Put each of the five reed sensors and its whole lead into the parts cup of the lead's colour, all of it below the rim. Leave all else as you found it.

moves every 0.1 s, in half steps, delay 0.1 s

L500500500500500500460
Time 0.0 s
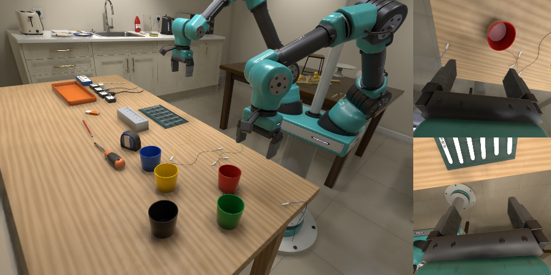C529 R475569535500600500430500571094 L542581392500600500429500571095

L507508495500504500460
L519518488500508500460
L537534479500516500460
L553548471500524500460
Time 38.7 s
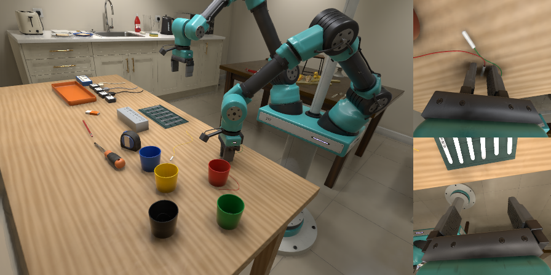C529 R475569535500600500430500571094 L529618430500600500478500597025

hold
L500500500500502500476
hold
L500502500500500500500
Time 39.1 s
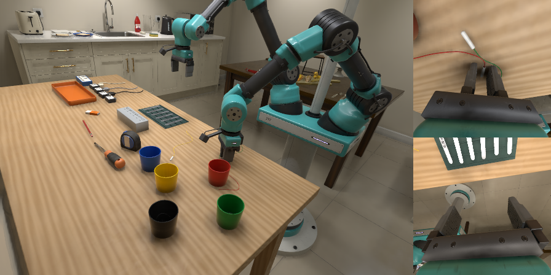C529 R475569535500600500430500571094 L529618430500600500478500598018

hold
hold
hold
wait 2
L500472500
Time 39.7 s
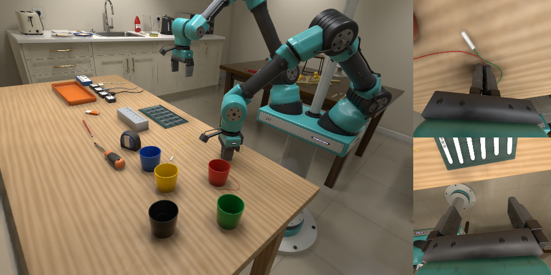C529 R475569535500600500430500571094 L529618430500600500478500598005

L500440500
L500410500502500499500
L500396500
L497384499503500497500
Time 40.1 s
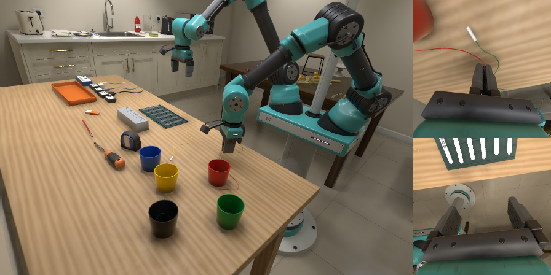C529 R475569535500600500430500571094 L529607430500600500478500598005

L497388499504500494500
L497386499504500494500
L496388500502500495500
L493394498505500496500
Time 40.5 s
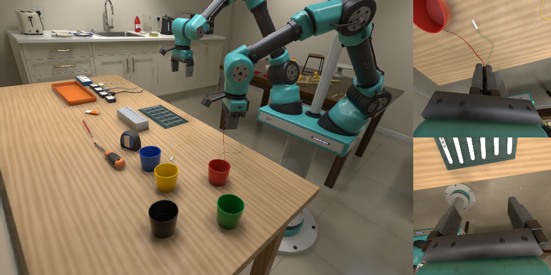C529 R475569535500600500430500571094 L529582430503600503478498598005

L489408498505500496500
L488430496503500497500
L487450494
L491456488501500497500
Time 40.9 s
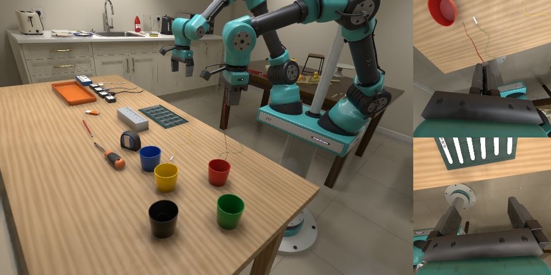C529 R475569535500600500430500571094 L527561430505600506478496597005

L497448480
L500428468
L503412458
L504424445
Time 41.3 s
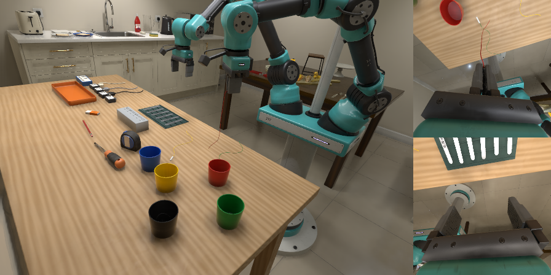C529 R475569535500600500430500571094 L526549426506600506478495597005

L503452437
L504480432
L503496437
L503502441
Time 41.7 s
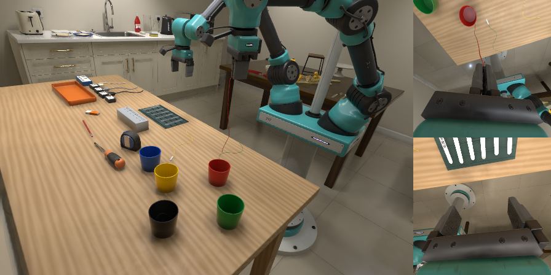C529 R475569535500600500430500571094 L527537413506600506478495597005

L503500452
L503502464
L501500476
L499502487
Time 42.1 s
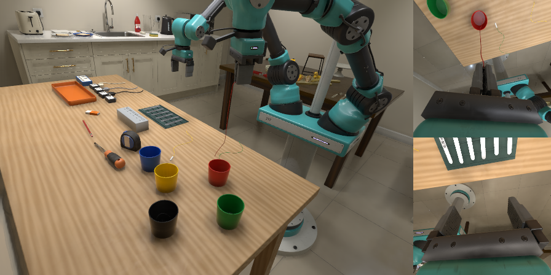C529 R475569535500600500430500571094 L527537402506600506478495597005

hold
hold
hold
hold
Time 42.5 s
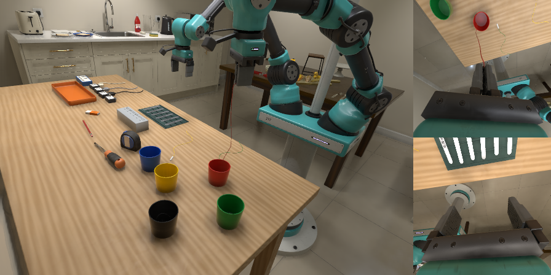C529 R475569535500600500430500571094 L527537400506600506478495597005

hold
hold
hold
hold
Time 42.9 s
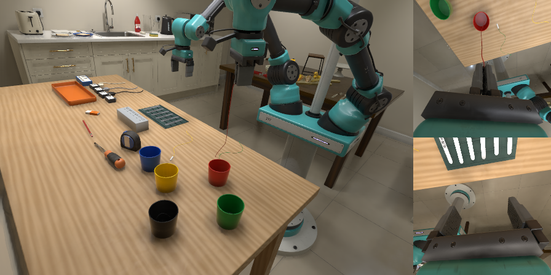C529 R475569535500600500430500571094 L527537400506600506478495597005

hold
hold
hold
hold
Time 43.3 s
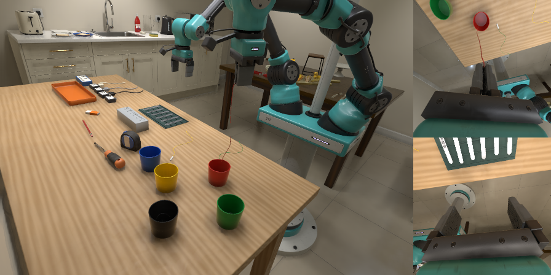C529 R475569535500600500430500571094 L527537400506600506478495597005

hold
hold
hold
hold
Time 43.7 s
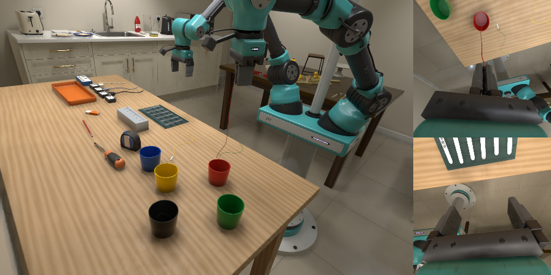C529 R475569535500600500430500571094 L527537400506600506478495597005

hold
hold
hold
hold
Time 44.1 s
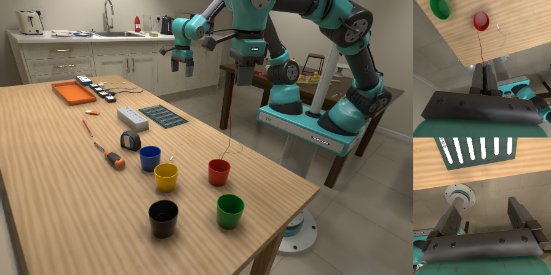C529 R475569535500600500430500571094 L527537400506600506478495597005

hold
hold
hold
hold
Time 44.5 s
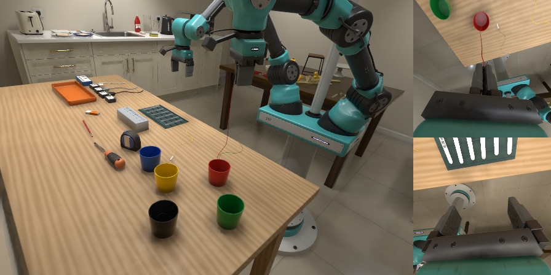C529 R475569535500600500430500571094 L527537400506600506478495597005

hold
hold
hold
L510540503498500501500
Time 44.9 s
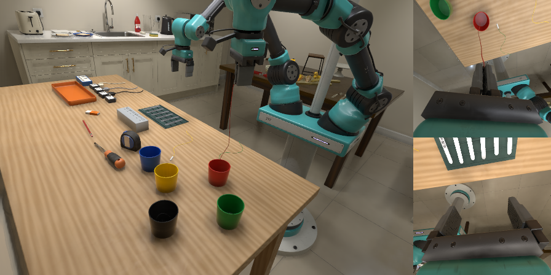C529 R475569535500600500430500571094 L527537400506600506478495597005

L519580504497500503500
L513596495
L500594489497500503500
L488596492497500503500
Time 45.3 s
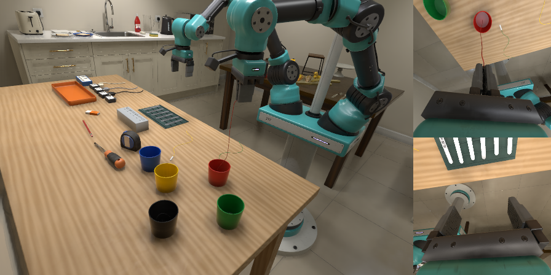C529 R475569535500600500430500571094 L530551400505600505478496598005

L485592506497500503500
L494584530497500503500
L510572550497500503500
L526560550497500503500
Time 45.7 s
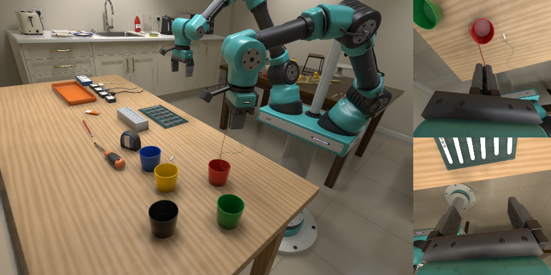C529 R475569535500600500430500571094 L528571402503600503478498598005

L537554541
L545542517
L545530489
L534520461501500502500
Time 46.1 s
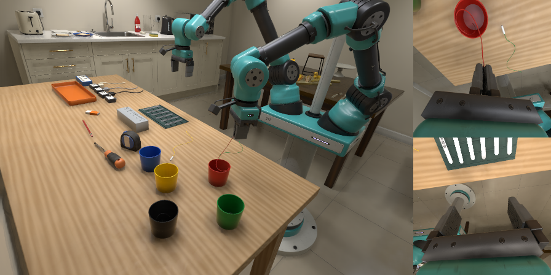C529 R475569535500600500430500571094 L535583410501600501478499598005

L522516440
L507514429498500501500
L492514430
L471516447
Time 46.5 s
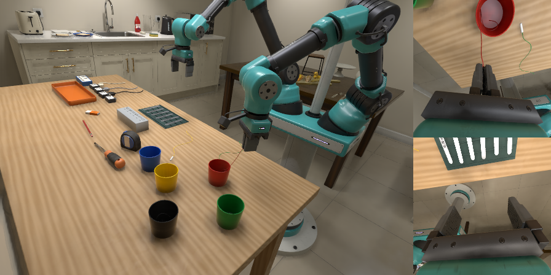C529 R475569535500600500430500571094 L540587399500600501478499598005

L454518470
L439514508
L435510531
L458506529
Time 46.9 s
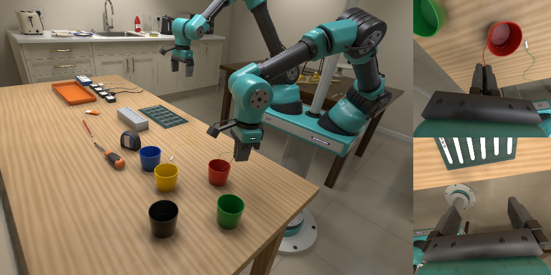C529 R475569534500600500430500571094 L531590392501600501478499598005

L486502509
hold
hold
L490516506
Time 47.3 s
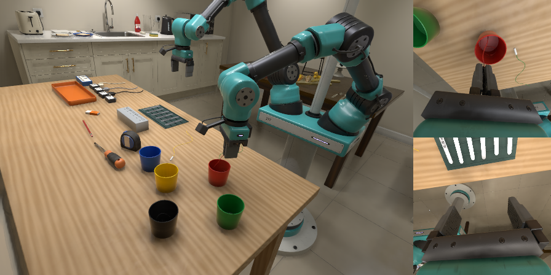C529 R475569534500600500430500571094 L526591396500600500478500598005

L479534512
L475550514
L478556510499500503500
L486560508
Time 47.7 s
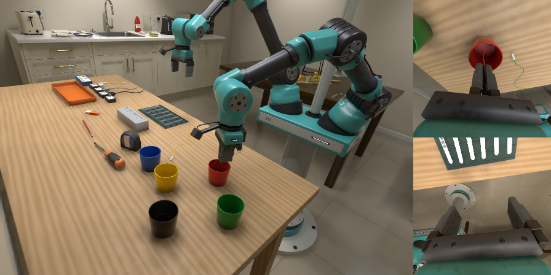C529 R475569535500600500430500571094 L522597398501600500478500598005

L496554501
L500550500
L500542500500500500510
L500526500500500500508
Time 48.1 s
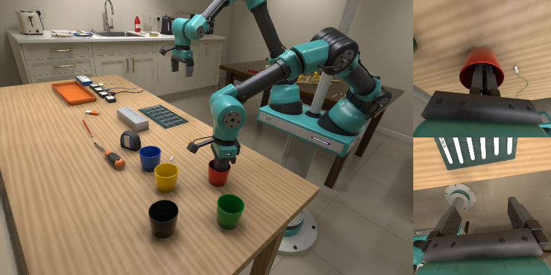C529 R475569535500600500430500571094 L520609399500600500478500598005

hold
hold
hold
hold
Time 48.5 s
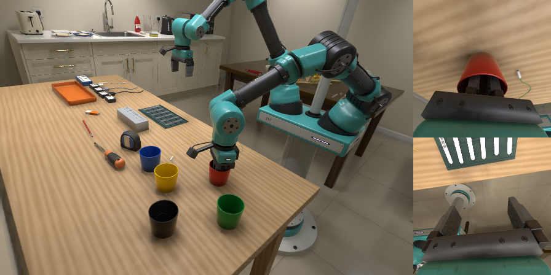C529 R475569535500600500430500571094 L520613399500600500478500598013

hold
hold
L500482500
L500458500
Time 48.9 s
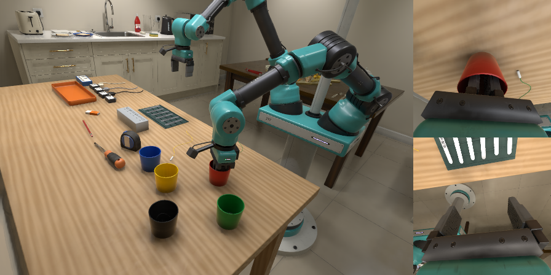C529 R475569535500600500430500571094 L520613399500600500478500598013

L500430500
L499418503499498498511
L498426516499486498500
L496450529500474500500
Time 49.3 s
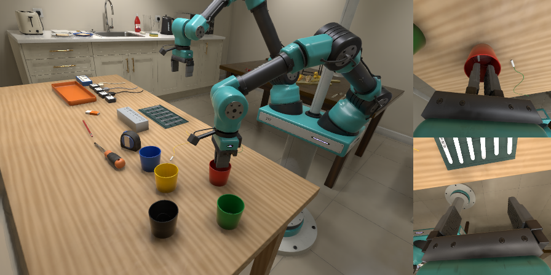C529 R475569535500600500430500571094 L520599399500600500477500597014

L495476536500468500500
L494498541500466500500
L494506541500466500500
L496508540500466500500
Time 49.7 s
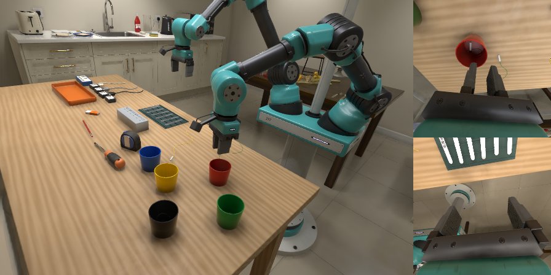C529 R475569535500600500430500571094 L519593406500600500456500590024

L496512540500466500500
L496520540502466499500
L496534540502466499500
L495544538500468500500
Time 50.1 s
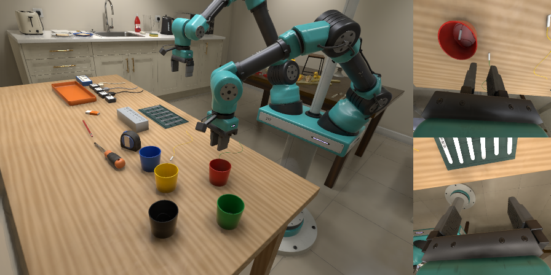C529 R475569535500600500430500571094 L518595415500600500434500575024

L496546529500474500500
L496540519500482500500
L499524509
L501508504
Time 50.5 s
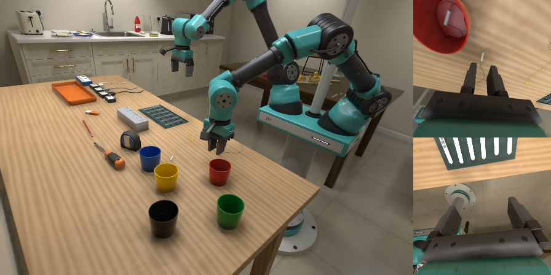C529 R475569535500600500430500571094 L517605422501600500421500561024

hold
hold
L499514498
L501532497
